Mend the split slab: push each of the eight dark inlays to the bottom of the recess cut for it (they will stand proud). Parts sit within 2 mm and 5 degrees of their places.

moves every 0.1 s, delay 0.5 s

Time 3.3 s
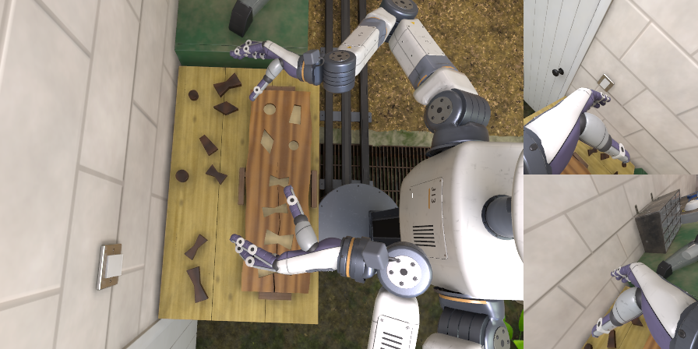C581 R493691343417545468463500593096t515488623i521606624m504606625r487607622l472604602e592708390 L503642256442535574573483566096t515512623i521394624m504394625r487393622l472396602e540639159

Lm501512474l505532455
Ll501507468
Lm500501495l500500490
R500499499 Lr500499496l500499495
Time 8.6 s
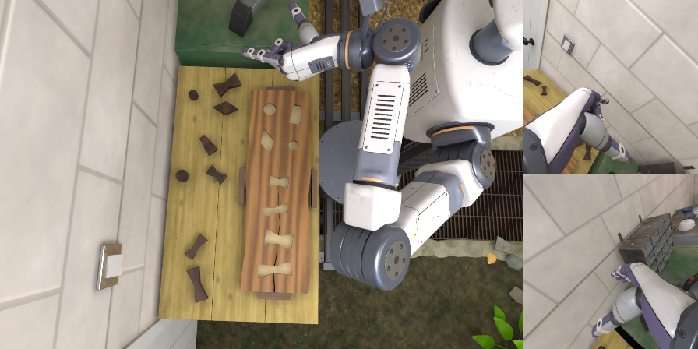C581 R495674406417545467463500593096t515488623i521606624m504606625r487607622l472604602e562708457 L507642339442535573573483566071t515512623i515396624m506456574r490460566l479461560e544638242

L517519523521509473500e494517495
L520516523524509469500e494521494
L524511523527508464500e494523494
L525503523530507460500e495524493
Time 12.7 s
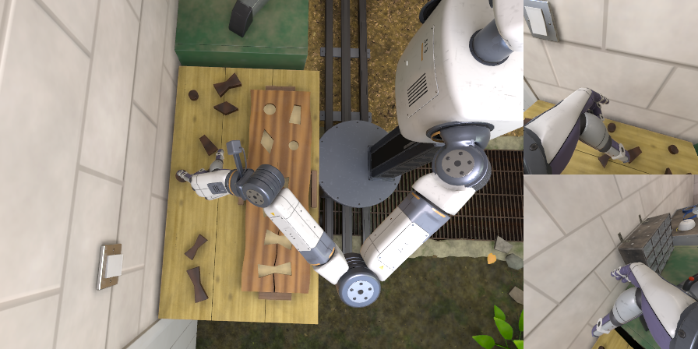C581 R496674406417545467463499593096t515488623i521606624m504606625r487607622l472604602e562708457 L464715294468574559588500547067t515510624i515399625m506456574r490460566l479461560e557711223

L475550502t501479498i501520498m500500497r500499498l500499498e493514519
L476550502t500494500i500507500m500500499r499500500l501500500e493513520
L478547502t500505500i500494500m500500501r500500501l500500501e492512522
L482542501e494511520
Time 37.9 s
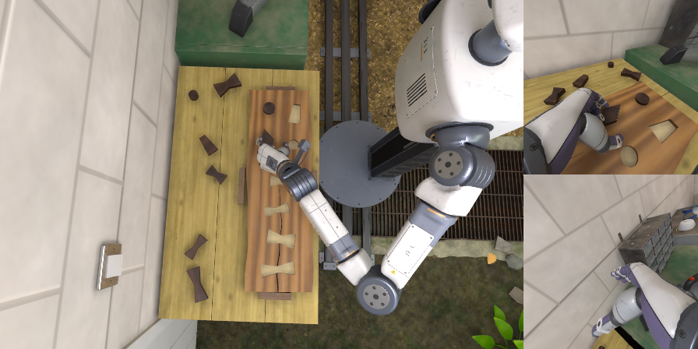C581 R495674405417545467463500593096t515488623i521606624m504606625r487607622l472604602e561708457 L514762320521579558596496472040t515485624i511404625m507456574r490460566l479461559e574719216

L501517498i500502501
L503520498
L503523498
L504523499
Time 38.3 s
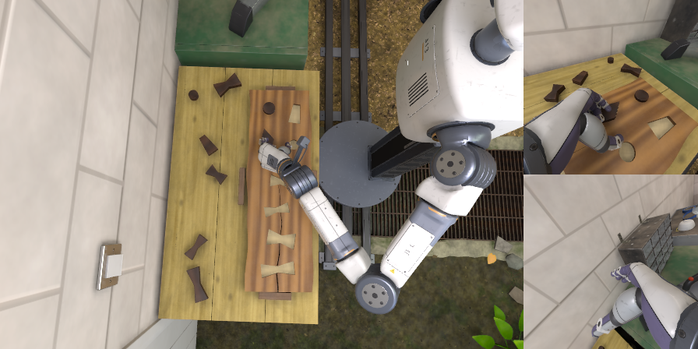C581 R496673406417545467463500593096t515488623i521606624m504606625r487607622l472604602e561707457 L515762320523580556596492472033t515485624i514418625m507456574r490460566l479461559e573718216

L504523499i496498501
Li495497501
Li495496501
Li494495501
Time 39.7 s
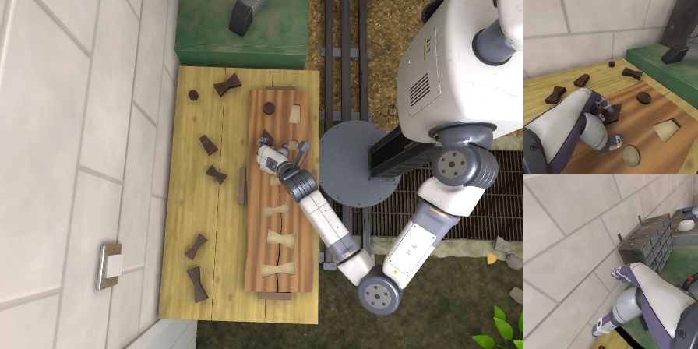C581 R497673405417545467463499593096t515488623i521606624m504606625r487607622l472604602e562708457 L514763320519579559596498472030t515485624i518425625m507456574r490460566l479461559e574718216

L499508501497499495500i487485499
L491489504500497498500
L476484512501493500500i490486498
L465485523502489500500i497499499
L462495528502487499500i502508500
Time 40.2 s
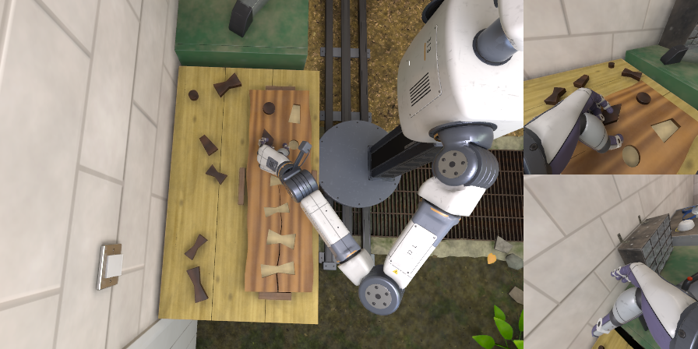C581 R497673406417545467463499593096t515488623i521606624m504606625r487607622l472604602e562708457 L514763320518578559596499471030t515485624i517425625m507456574r490460566l479461559e574718216

L460501530502486499500i503510500
L458505529502485499500i503507500
L457506529502484500500e480523544
L457505529502484501500
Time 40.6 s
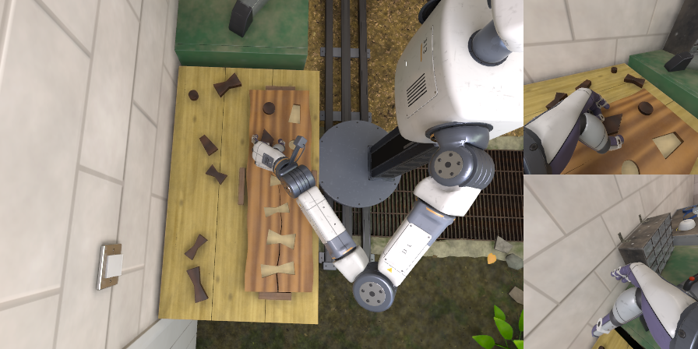C581 R495674405417545467463500593096t515488623i521606624m504606625r487607622l472604602e561708457 L508759323514578561597500478040t515487624i511409625m507456574r490460566l479461559e572720217

L458505530502485501500
L459504529502485501500
L459505529501485501500
L458505529501485501500
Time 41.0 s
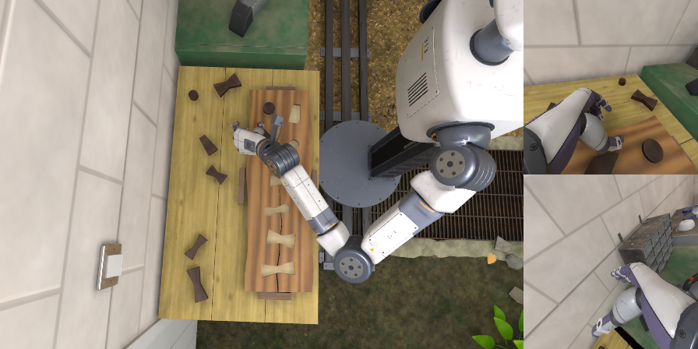C581 R496673406417545468463499593096t515488623i521606624m504606625r487607622l472604602e561707457 L491759335503576565600498497035t515487624i515419625m507456574r490460566l479461559e563730233

L458505530502485501500e484501554
L460506528502485502500e486496552
L463507526501486502500
L469510521501489502500
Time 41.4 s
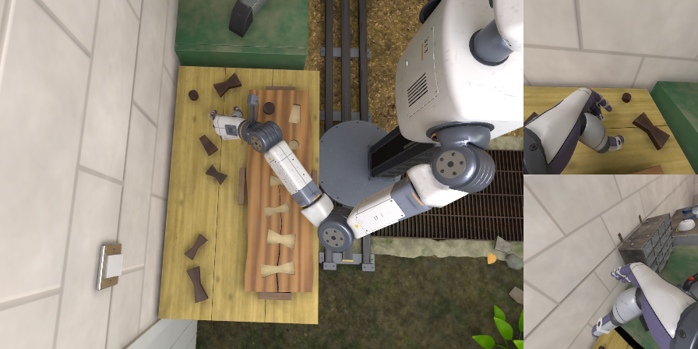C581 R496673406417545468463499593096t515488623i521606624m504606625r487607622l472604602e561708457 L475761346490574567599499516035t515487624i515419626m507456574r490460566l479461559e555738252

L477512516501492501500
L487514508500495501500
L494512503500498501500
L499509500
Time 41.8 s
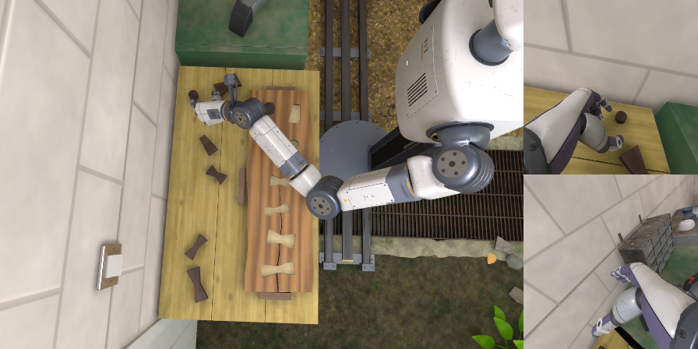C581 R495674406417545468463499593096t515488623i521606624m504606625r487607622l472604602e561707457 L457762358476572565594499535035t515487624i515419626m507456574r490460566l479461559e549738274

hold
hold
hold
L500506499t500497500i500505500
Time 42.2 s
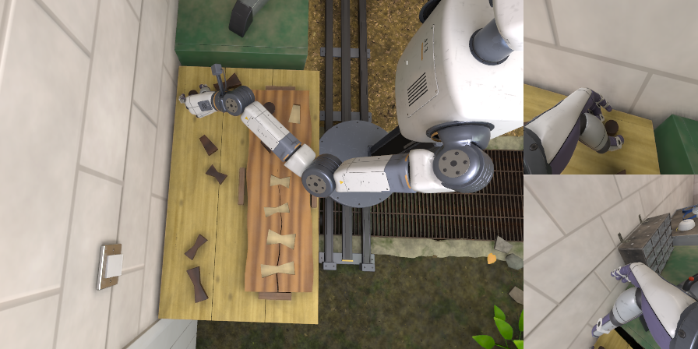C581 R495674406417545468463500593096t515488623i521606624m504606625r487607622l472604602e562707457 L447767365468571563589499546035t515487624i515419626m507456574r490460566l479461559e546735289

L500512499
L500513500t500496500i500505500
L500509500t500496500i500505500
L500505500t500496500i500506500
Lt500496500i500506500
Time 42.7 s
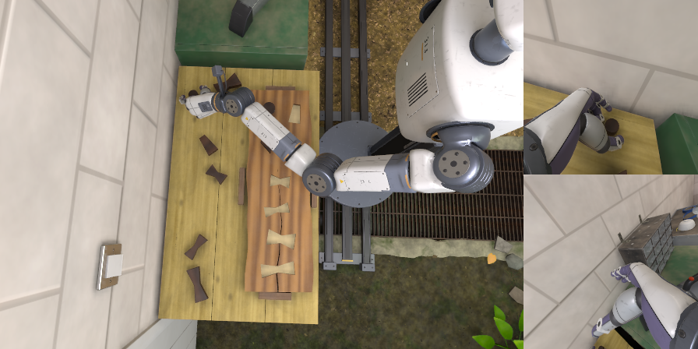C581 R495674406417545467463500593096t515488623i521606624m504606625r487607622l472604602e562707457 L447769365467571563589500546035t515487624i515419626m507456574r490460566l479461559e546736290

Lt500496500i500506500
Lt500496500i500506500
Lt500496500i500506500
Lt500496500i500506500
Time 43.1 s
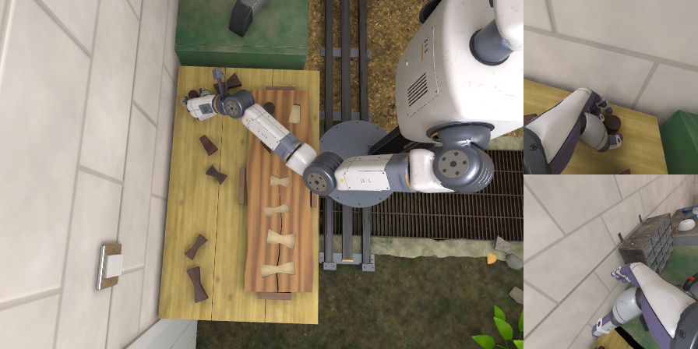C581 R495674406417545467463499593096t515488623i521606624m504606625r487607622l472604602e562707457 L447773365467571563589500546028t515484624i515424626m507456574r490460566l479461559e547737291

Lt501493499i501508498
Lt502478494i504522492m500500497r500499498l500499498
Lt503464487i506534484r500500497l501500497
L501494500500499500500t504462484i506535481m500500497l501500497
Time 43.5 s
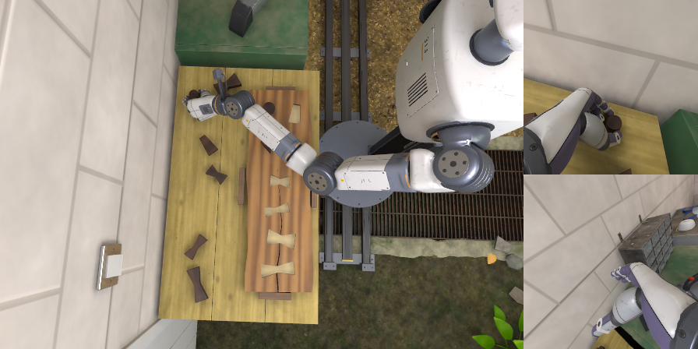C581 R495674406417545467463499593096t515488623i521606624m504606625r487607622l472604602e562708457 L447774364467571563589500546019t515479624i515433626m507456574r490460566l479461559e547737291

L502484499500498500500t504461484i506537481m500500497r500500497l501499497
L509473496500496500500t505461484m500500497r500500497l501500497e500502489
L520467490499493500500m500500497r500500497l500500498
L532469483499490500500t506461484m500500497r500500497l500500498
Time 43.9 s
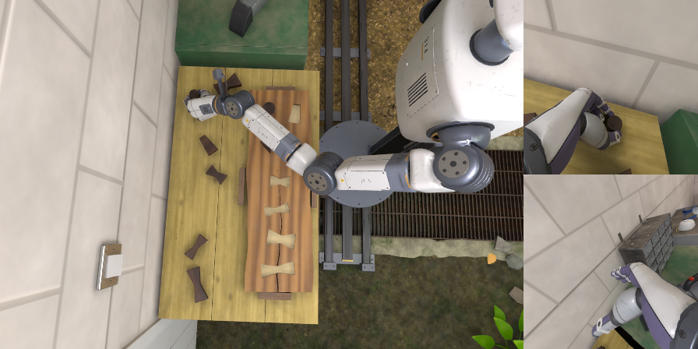C581 R495674406417545467463500593096t515488623i521606624m504606625r487607622l472604602e562708457 L447774364467571563589500546017t515478625i515435626m507456574r490460566l479461559e547737291

L542476478500489500500
L549486474500489499500m500500497r499499497l500499498e526522479
L551494473500488499500e528521479
L551498473499488499500m500500497
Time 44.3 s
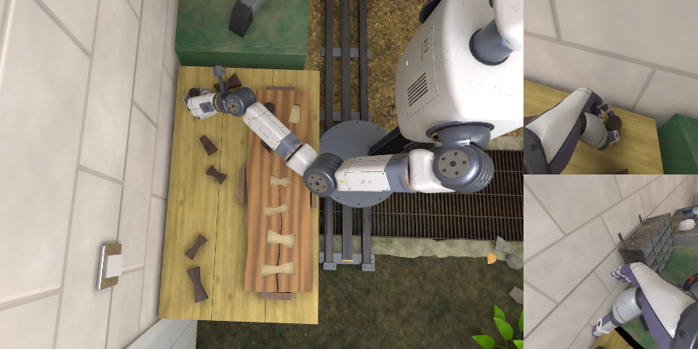C581 R495674406417545467463500593096t515488623i521606624m504606625r487607622l472604602e562708457 L448768364465571562587500549015t514476624i516436625m507456569r490460561l479460555e547737289

L550500474499489500500m500499498r500499499l500499499
L550500474500489500500e532517485
L551500473500488499500e532515486
L552500473500488499500t506461484r500498499e532514487
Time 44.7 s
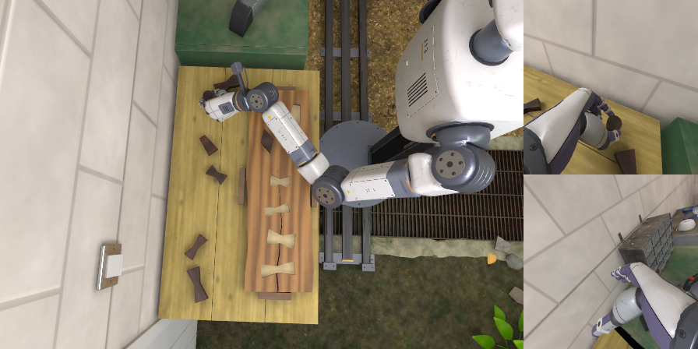C581 R495674406417545467463500593096t515488623i521606624m504606625r487607622l472604602e562708457 L464758355457571556579500561015t514476624i516436625m507456566r490460558l479460553e555745281

L551500473499488499500e532512488
L550501474499489499500e532510489
L550500474500488499500e536510490
L550501474500489499500e546512497
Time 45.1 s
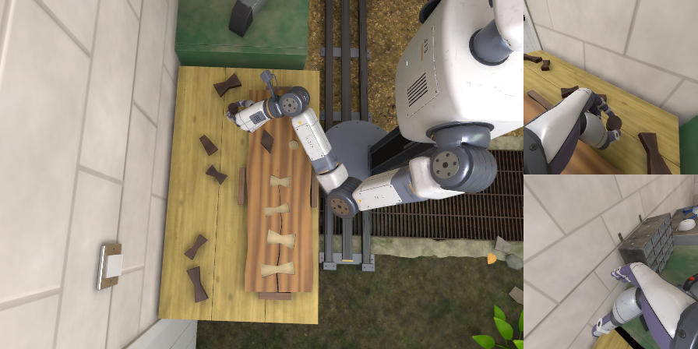C581 R495674406417545467463500593096t515488623i521606624m504606625r487607622l472604602e562708457 L484757344449571548568500573015t514476624i516436625m507455563r490459557l478459551e568752274

L549502475500489499500e556512502
L543505477499490500500e555508502
L535509482499491500500e546503498
L524513488499494500500e537501498
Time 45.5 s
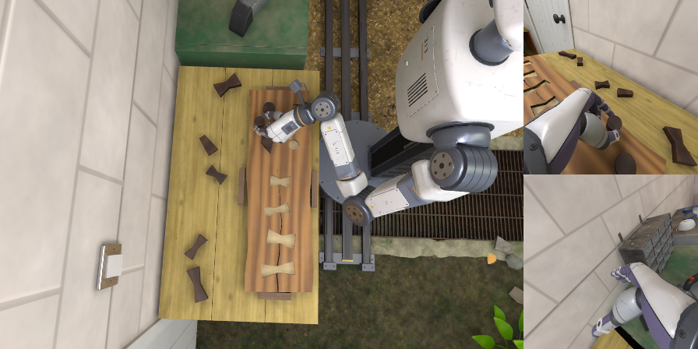C581 R495674406417545467463500593096t515488623i521606624m504606625r487607622l472604602e562708457 L505756333443572539555499583015t515476624i516436625m507455563r490457556l478459551e581757269

L512515494e527500500
L503512498e516500501
hold
hold
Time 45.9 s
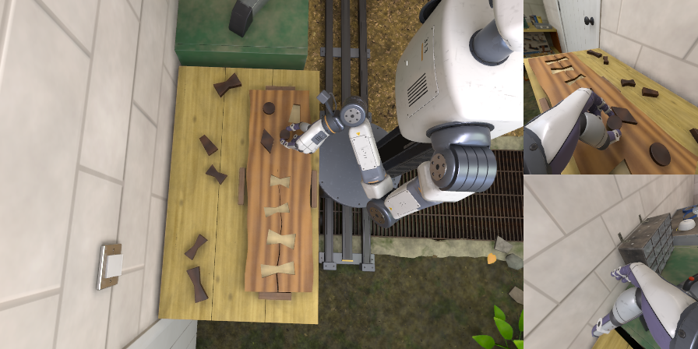C581 R496674406417545467463500593096t515488623i521606624m504606625r487607622l472604602e562708457 L524757323438573530542499591015t515476624i516436625m507455563r490457556l478459551e601761268

L500500500
hold
L500500499501500500500
L499501499502500501500t507461483l500499500
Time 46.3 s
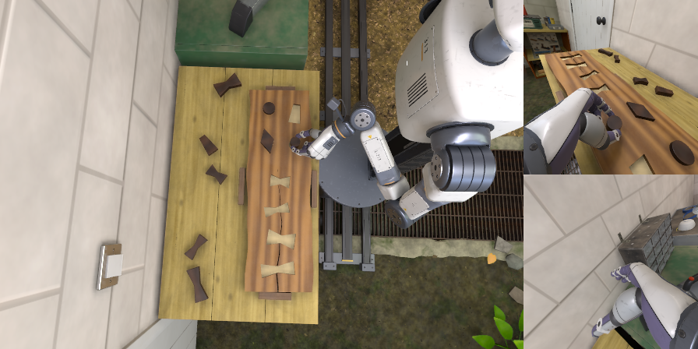C581 R496674406417545467463499593096t515488623i521606624m504606625r487607622l472604602e562708457 L531762319437573526537499593015t515476624i516436625m507455563r490457556l478459551e613761268

L499502498504500502500
L499503498
L500503499
L500504500
L500505500
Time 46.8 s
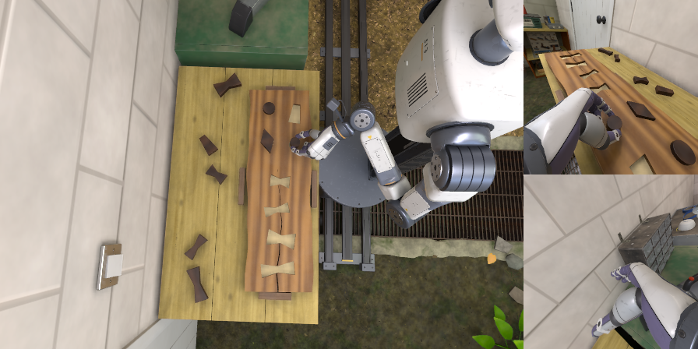C581 R495674406417545467463500593096t515488623i521606624m504606625r487607622l472604602e561708457 L531763319437573526538499593015t515476624i516436625m507455563r490457556l478459551e613761268

L501508500t502462484
L501510499
L501513499
L501515500
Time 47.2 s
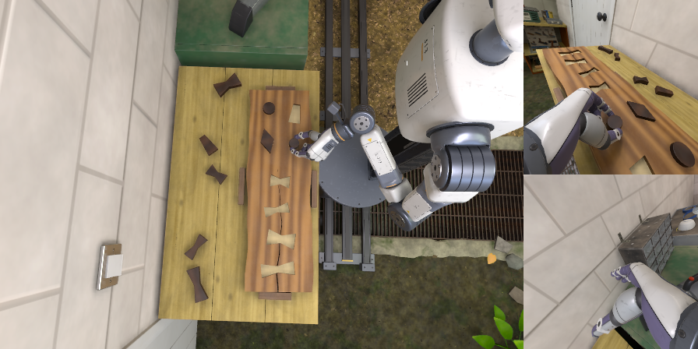C581 R495674405417545467463499593096t515488623i521606624m504606625r487607622l472604602e561708457 L530764319435571529538496593015t518475624i515436625m507455563r490457556l478458551e615761266

L500515500
L500515500
hold
hold
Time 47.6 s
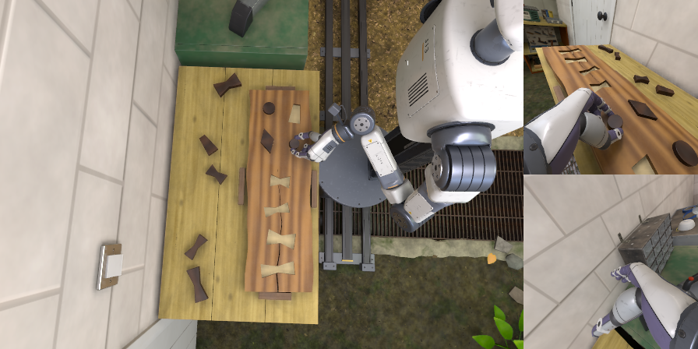C581 R496673406417545467463499593096t515488623i521606624m504606625r487607622l472604602e562708457 L531765319435570529538496593015t520475624i515436625m507455563r490457556l478458551e616761265

L500505501500500498500t498479494i502520493e497500500
L500497502500500499500t499500500i500501500
L499495502501500500500t500502500i500498500
L499494503t501504500i501497500
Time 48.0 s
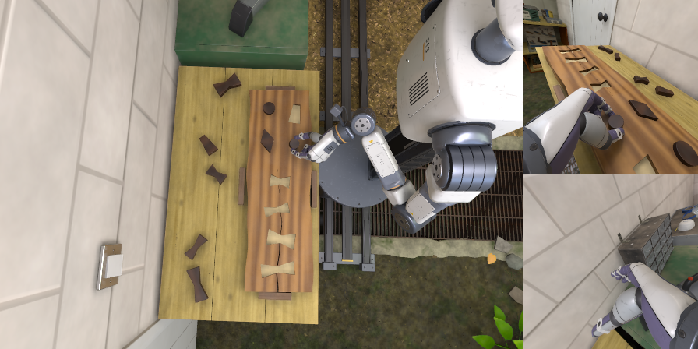C581 R496674406417545467463499593096t515488623i521606624m504606625r487607622l472604602e562708457 L531766318433568529538497593015t522476624i517437625m507455563r490457556l478458551e617760264

L500495503t499507500i500493500m500501503r500501502l500501501
Lt496504500i499493499m500501507r500504504l501502505
Lt495501500i499494499m500502507r500501505l500501503
Lt496498500i499498500m499500506r500501503l501502505
Lt497498500i499501500m499500504r500499504l501501504
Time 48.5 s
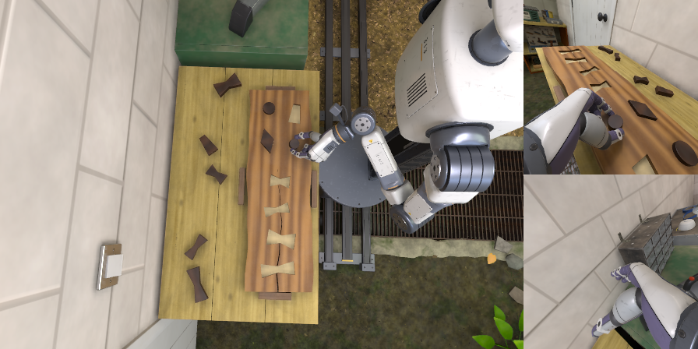C581 R495674405417545467463499593096t515488623i521606624m504606625r487607622l472604602e561708457 L531765319434569529538497593018t521477624i516434626m507455563r490457556l478458551e616761264

Lm500500503
Lm500500502r500500503l500500502
Lt500495500i500505500r500501503l500500502
hold
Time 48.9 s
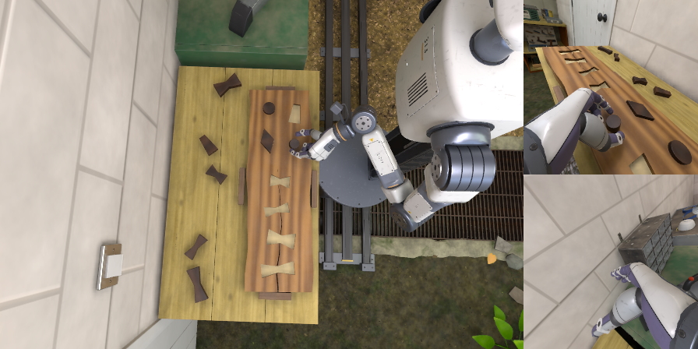C581 R496674406417545467463500593096t515488623i521606624m504606625r487607622l472604602e562708457 L531764320433568530538496593026t518482624i516426625m507457569r490460560l478460554e616761265

Li500504500
Lt500496500
Li500499500
L500500500t499496500
